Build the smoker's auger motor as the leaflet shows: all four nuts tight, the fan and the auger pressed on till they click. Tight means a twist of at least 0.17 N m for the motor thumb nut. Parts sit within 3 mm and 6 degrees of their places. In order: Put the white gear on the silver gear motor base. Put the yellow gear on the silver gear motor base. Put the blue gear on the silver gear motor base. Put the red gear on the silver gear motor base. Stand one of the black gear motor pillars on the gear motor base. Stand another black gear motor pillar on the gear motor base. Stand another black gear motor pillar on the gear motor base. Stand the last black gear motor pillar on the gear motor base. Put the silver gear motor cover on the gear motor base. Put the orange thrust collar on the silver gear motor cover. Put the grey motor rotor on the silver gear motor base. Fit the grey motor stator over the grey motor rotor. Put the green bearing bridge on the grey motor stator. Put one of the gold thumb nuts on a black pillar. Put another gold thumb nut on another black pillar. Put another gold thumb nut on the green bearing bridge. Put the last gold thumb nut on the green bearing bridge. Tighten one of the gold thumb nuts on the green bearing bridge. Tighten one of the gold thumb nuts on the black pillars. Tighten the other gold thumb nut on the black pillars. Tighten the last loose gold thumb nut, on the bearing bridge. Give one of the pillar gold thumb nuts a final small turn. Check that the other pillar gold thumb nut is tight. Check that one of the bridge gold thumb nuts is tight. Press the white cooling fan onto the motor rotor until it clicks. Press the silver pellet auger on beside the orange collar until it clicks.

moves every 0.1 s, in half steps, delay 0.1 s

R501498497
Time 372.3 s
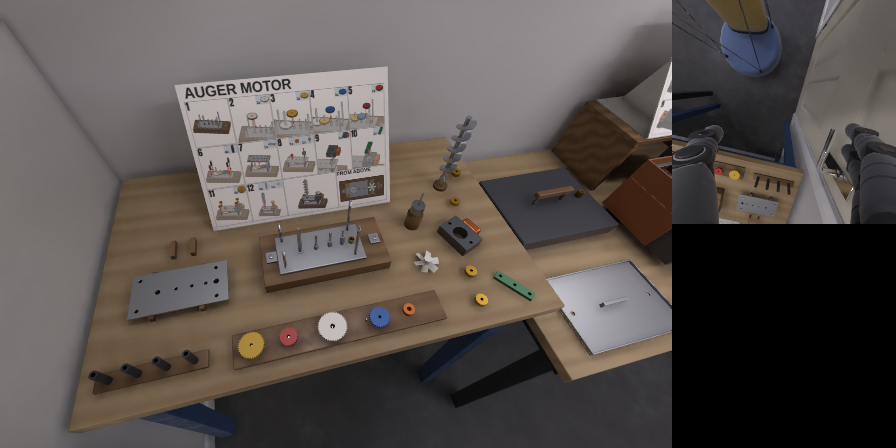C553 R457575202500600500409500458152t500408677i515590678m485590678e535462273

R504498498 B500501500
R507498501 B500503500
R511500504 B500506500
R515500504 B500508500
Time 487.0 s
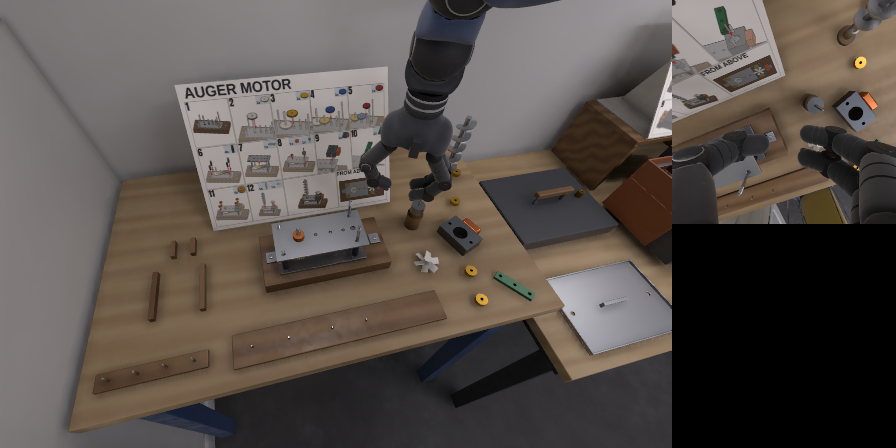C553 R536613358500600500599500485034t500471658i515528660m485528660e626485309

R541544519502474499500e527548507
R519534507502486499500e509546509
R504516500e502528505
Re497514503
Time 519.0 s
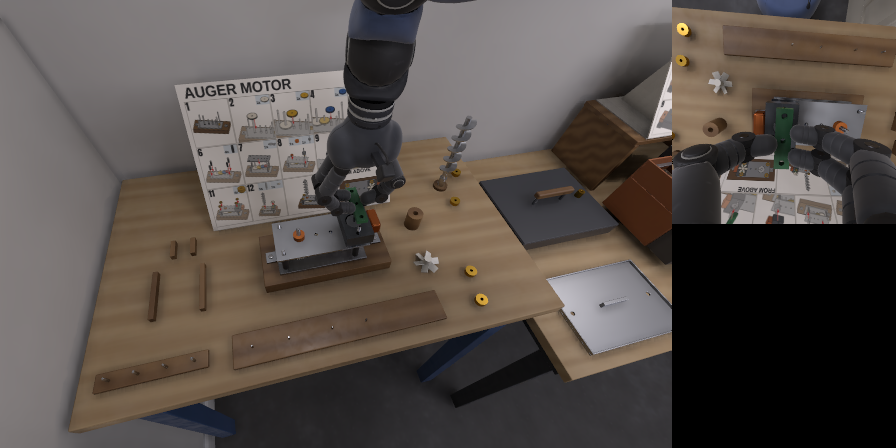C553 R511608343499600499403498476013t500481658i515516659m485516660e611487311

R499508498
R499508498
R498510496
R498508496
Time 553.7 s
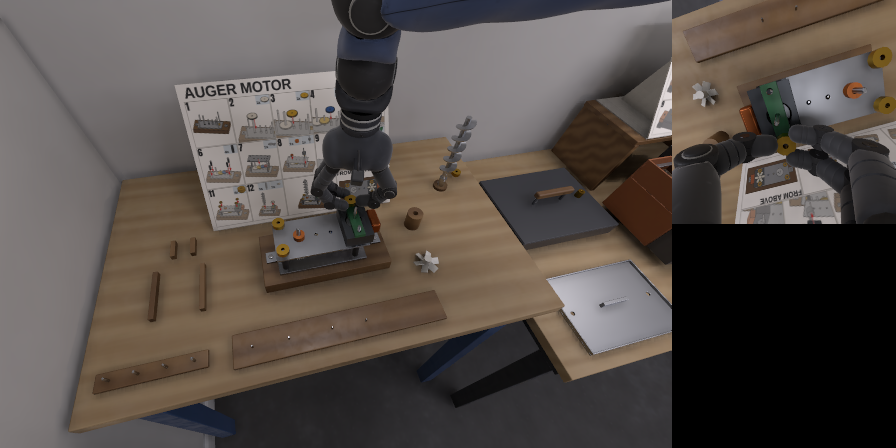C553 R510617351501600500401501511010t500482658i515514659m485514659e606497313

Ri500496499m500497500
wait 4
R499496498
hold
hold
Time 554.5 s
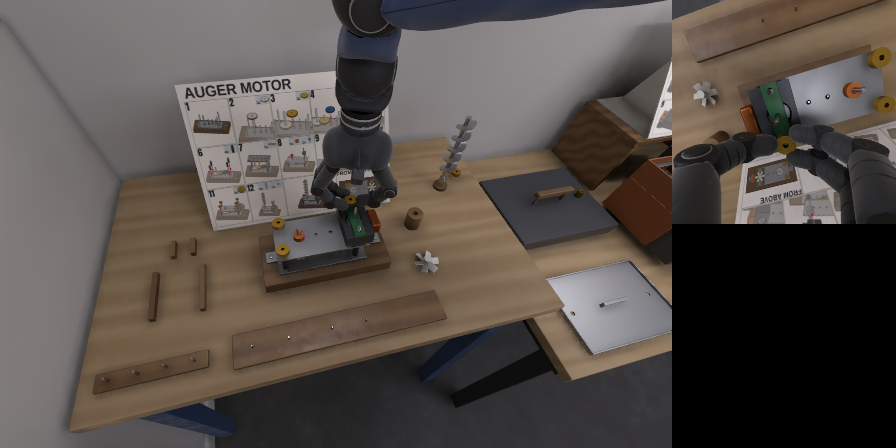C553 R510617351501600500401501511010t500481658i515515660m485514660e606496313

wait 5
Rt500505498m500496498
Rt500502499i500498499m500498499
R498500496t500499500i500500501m500501500
Rt500498500i500502500m500502500
Rt500497500i500503500m500503500
Rt500496500i500504500m500504500
Rt500494500i500508500m500509500
Rt500497500
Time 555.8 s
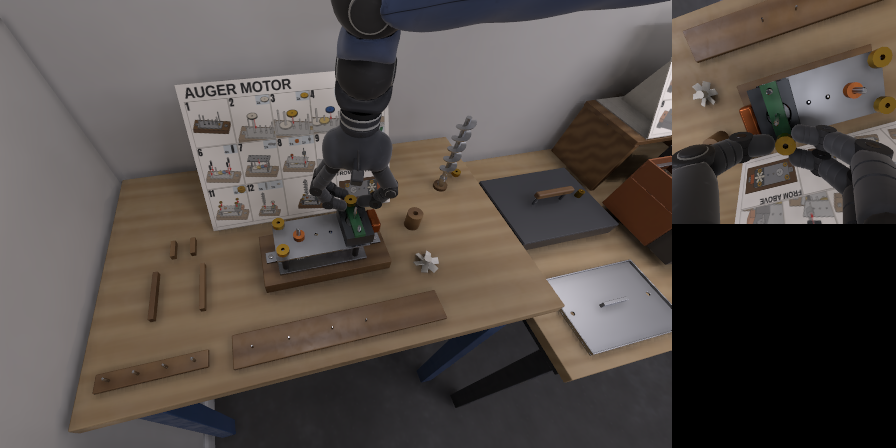C553 R510617351501600500401501511018t500477658i515518660m485518660e606497313

Ri500504500m500505500
hold
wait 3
R499486498
R499468498e496480495
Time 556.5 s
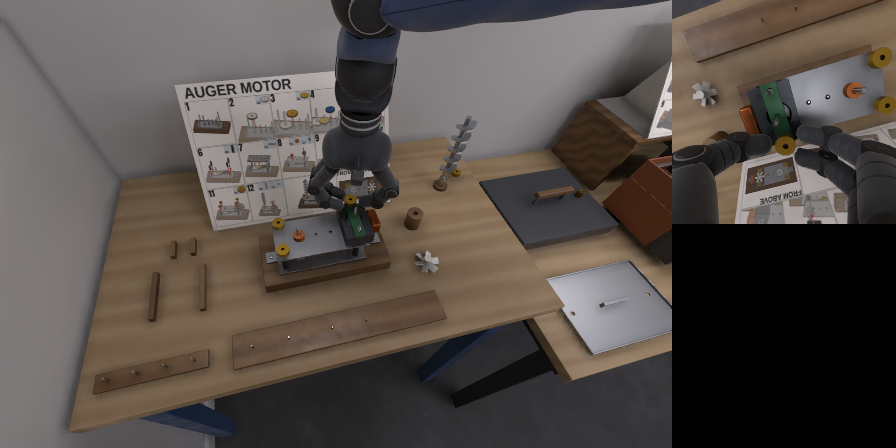C553 R510617351501600500401501511026t500475658i515524660m485524660e606497313

R510450517e495452489
R528438547e501450488
R546438573e514466492
R564448583e518484496
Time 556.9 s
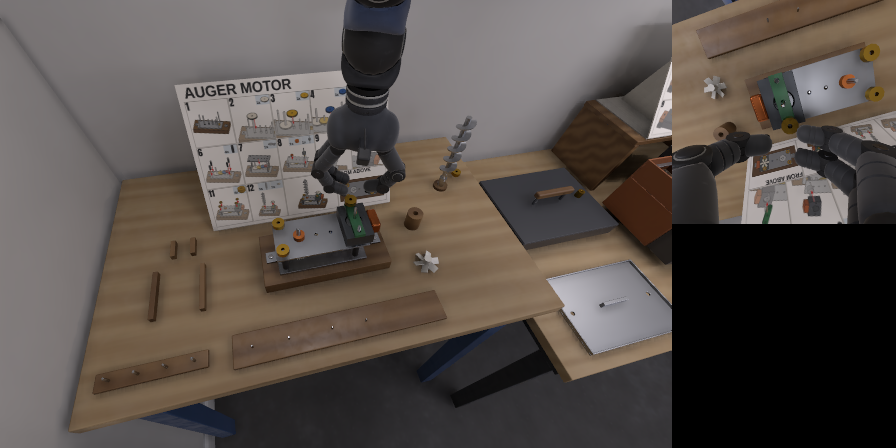C553 R513608356501600500401501511026t500475658i515524660m485524660e607488311

R574454585e521488497
R576456584e518488496
R579460583e513496499
R581464582e508498499
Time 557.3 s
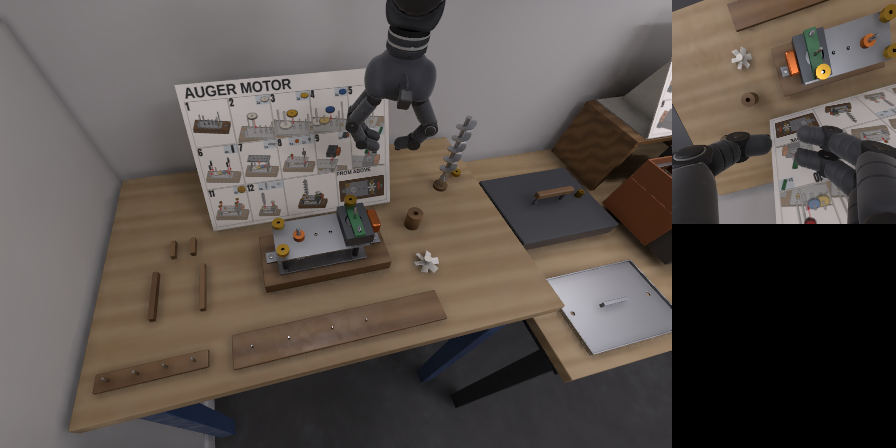C553 R528598375500600499401500511026t500475658i515524660m485524660e613483310

R585468580e504500500
R586472578e501504502
R591480575e497510503
R595490573e494518505
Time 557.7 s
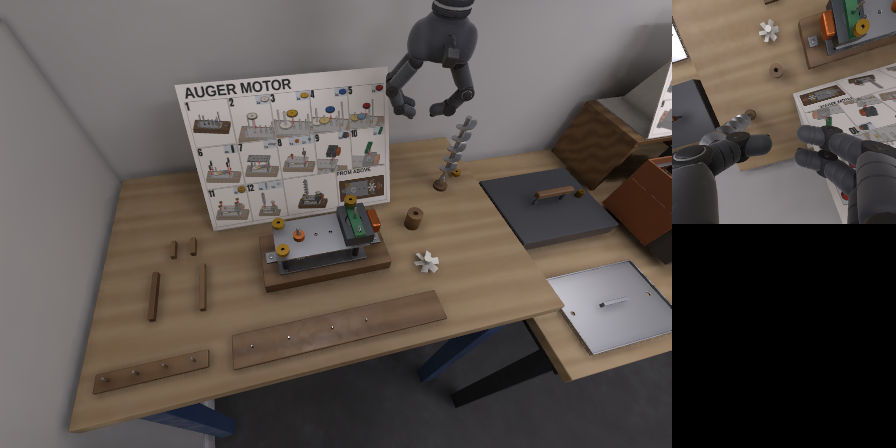C553 R547592393500600499401500511026t500475658i515524660m485524660e616482310

R596508566e495530509
R595528556502500499500e503540512
R587558537e517556514
R574584517e531568515
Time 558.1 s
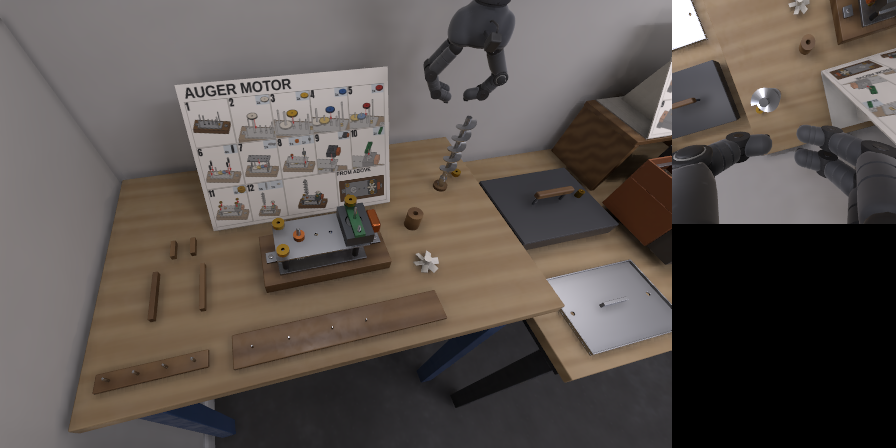C553 R568594407500600499401500511026t500475658i515524660m485524660e619486311

R556604497e534570513
R537610485e533566509
R526612479e524568509
R521612479e521576508
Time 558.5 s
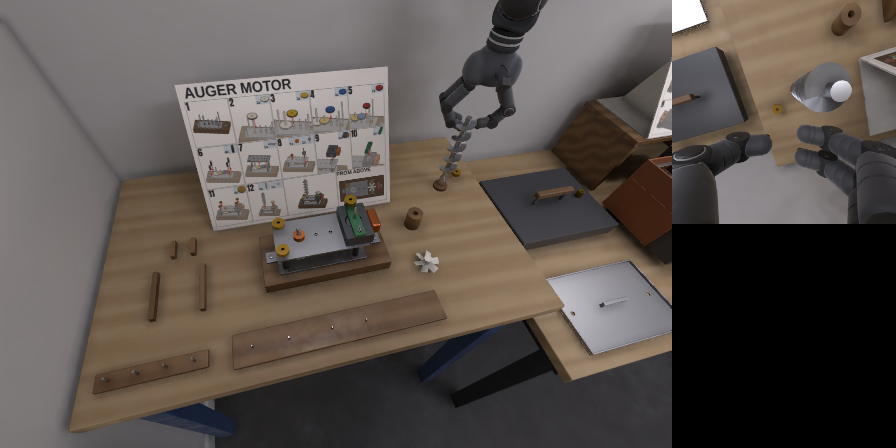C553 R581615409501600499401501511026t500475658i515524660m485524660e627498312

R514592483e514570507
R509564487
R504532489
R499510494
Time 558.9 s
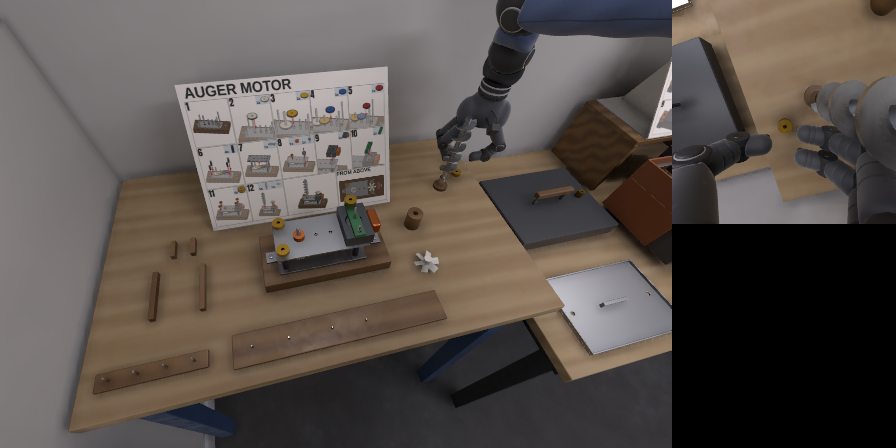C553 R585636406501600499401501511026t500475658i515524660m485524660e632510313

hold
hold
R500512496e493528503
R501530497e489546505
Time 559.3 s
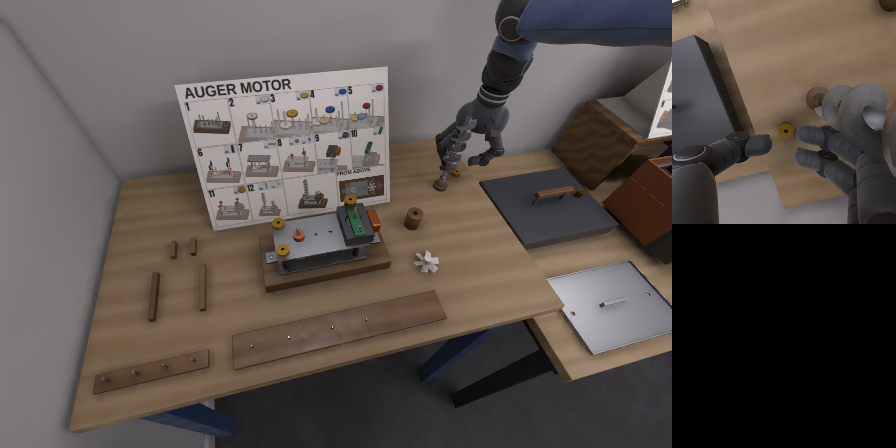C553 R585637406501600500401501511026t500475658i515524660m485524660e633511313

R501540497e488548508
R499534498
R500522496
R498512495
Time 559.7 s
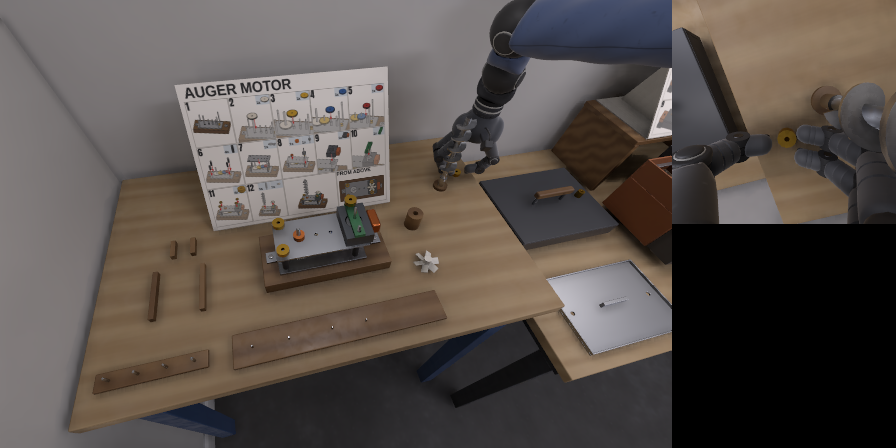C553 R585645406501600499401501511026t500475658i515524660m485524660e632518314

R498500496
hold
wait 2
Rt500507500i500495500m500495500
hold
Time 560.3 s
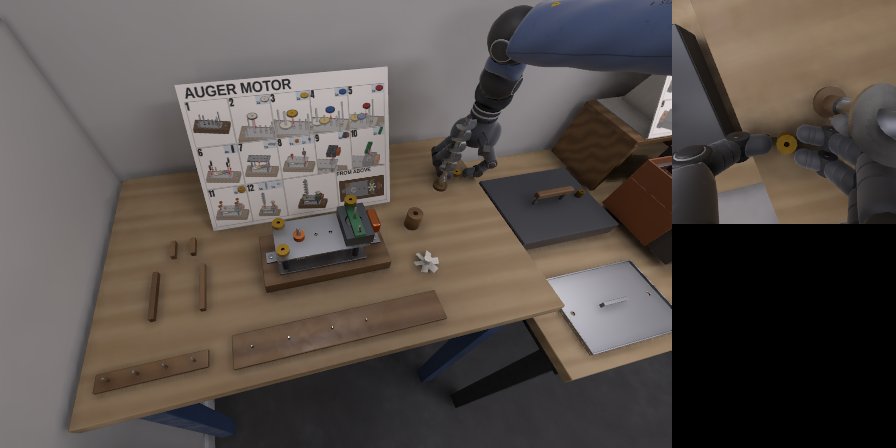C553 R585647405501600500401501511026t500475658i515524660m485524660e632519314

Ri500495500m500495500
Rt500503500i500495500m500495500
Rt500497500i500499500m500495500
Rm500495500
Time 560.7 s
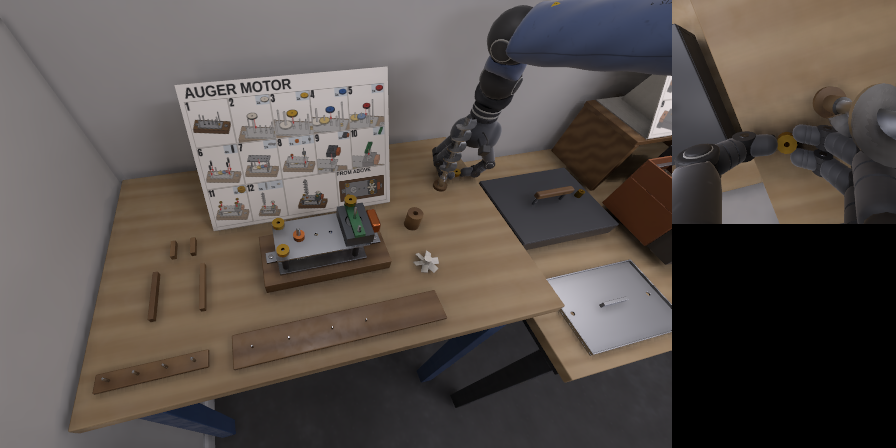C553 R585647405501600500401501511015t500481659i515519660m485518660e632519314

Rm500495500
Ri500501500m500495500
Rm500495500
Rt500502499i500499499m500499499
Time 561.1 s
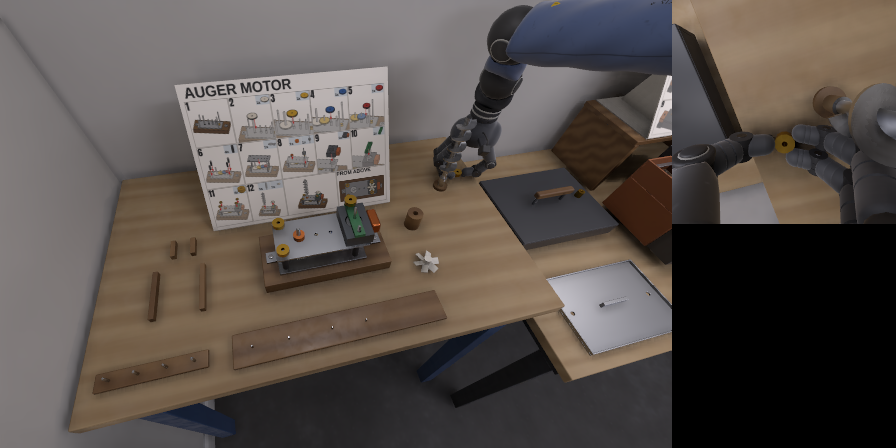C553 R585647405501600500401501511015t500478658i515519660m485513660e632519314

Rt500504499i500497499m500499499
hold
Rt500504499i500497499
R498494496m500497498
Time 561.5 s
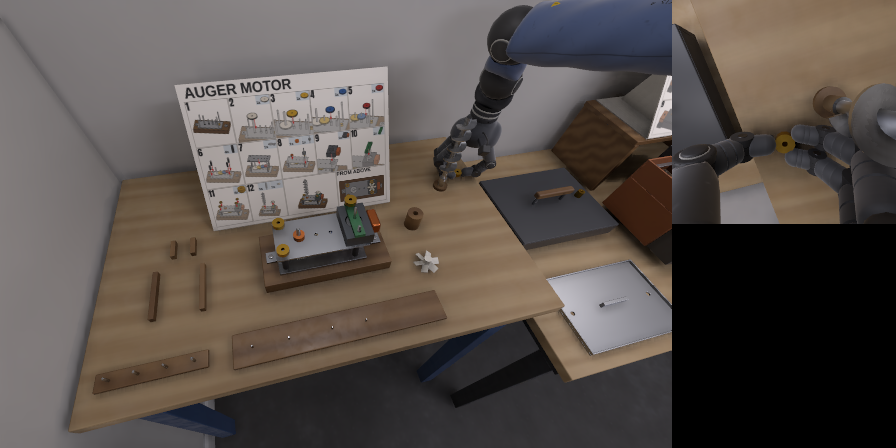C553 R585647405501600500401501511013t500480658i515517660m485512660e632519314

R499482498t500504499i500497499
R502462504m500496498
R501430513500498500500
R501398522500494500500t500504498i500496499m500496498
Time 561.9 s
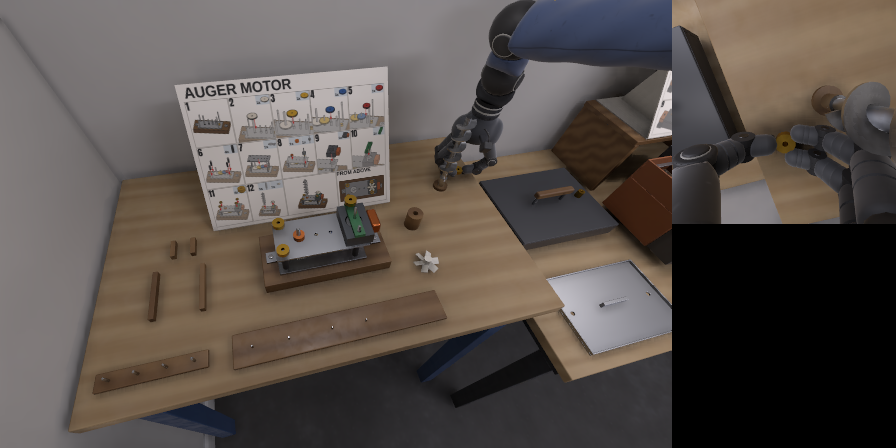C553 R585644406501600500401501511011t500480658i515517660m485512660e632517314

R499376522500492500500t500505498m500495498
R494366516500492500500e462442499
R484366498499492498500t500506498i500496498e467434495
R474370481499492498500t500506497m500495497e476432491
